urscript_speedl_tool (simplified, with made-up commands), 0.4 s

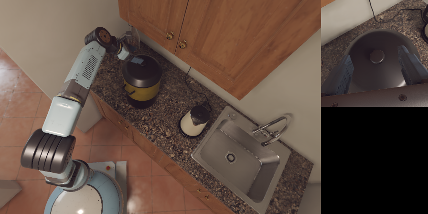R -47 681 623, 65 67 35, 47 0 -88, 74. Camera 1123, 10 89 44, 99 -11 0

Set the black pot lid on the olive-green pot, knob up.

speedl(in_tool([0.017, 0.000, -0.119, 0.01, 0.06, 0.01]), a=5)
rq_move(53)
